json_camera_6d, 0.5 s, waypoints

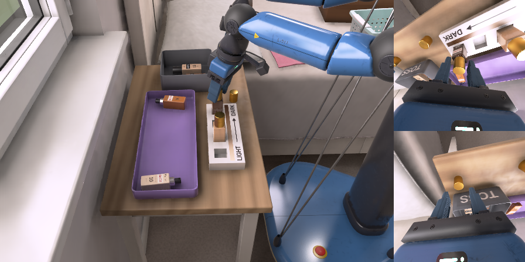R 98 -264 1111, -24 72 65, 2 67 -74, 46. L 57 -106 907, -18 62 76, -56 57 -60, 40. Base. Camera 626, -2 -74 -67
{"right": {"position": [0.098, -0.264, 1.111], "rotation": [0.972, 0.161, 0.173, 0.022, 0.670, -0.742], "gripper": 0.046}, "left": {"position": [0.057, -0.106, 0.907], "rotation": [0.807, 0.537, -0.246, -0.561, 0.569, -0.601], "gripper": 0.040}, "base": [0.000, 0.000, 0.000]}

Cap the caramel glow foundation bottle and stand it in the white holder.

{"right": {"position": [0.098, -0.264, 1.111], "rotation": [0.972, 0.161, 0.173, 0.022, 0.670, -0.742], "gripper": 0.040}, "left": {"position": [0.043, -0.136, 0.891], "rotation": [0.828, 0.519, -0.213, -0.525, 0.582, -0.621], "gripper": 0.040}, "base": [0.000, 0.000, 0.000]}
